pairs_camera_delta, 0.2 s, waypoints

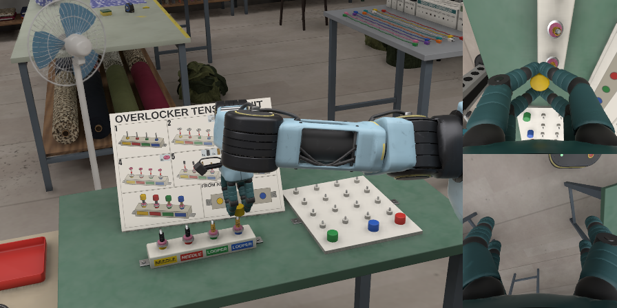R 855 -81 1221, 5 91 42, -100 4 5, 112, tips 19 -66 131, 19 66 131, -19 66 131, -19 -66 131. L 16 119 1279, 6 90 42, -26 -39 88, 0, tips 19 5 131, 19 -6 132, -19 -6 130, -19 6 130. Base. Camera 770, -5 -90 -42

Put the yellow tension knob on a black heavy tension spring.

R: position x=+1 y=+0 z=+0 rotation rx=+0.1 ry=+0.0 rz=+0.0 | L: position x=-103 y=+12 z=-8 rotation rx=+0.1 ry=-0.3 rz=+0.6 thumb thumb_x=+0 thumb_y=-9 thumb_z=-4 index index_x=+0 index_y=+16 index_z=-8 middle middle_x=+0 middle_y=+11 middle_z=-6 ring ring_x=+0 ring_y=-11 ring_z=-5 | base forward=+0 left=+0 turn_left=+0.0
